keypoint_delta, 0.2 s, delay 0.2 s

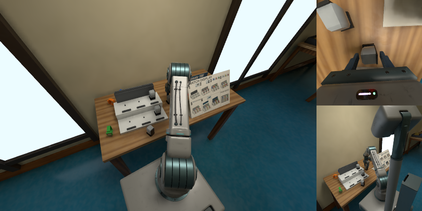R 103 719 749, 0 100 0, 46 0 -89, 63. Base. Camera 786, 0 74 67, 100 0 0

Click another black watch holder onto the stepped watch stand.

R500517500501499500501499500 B500500500
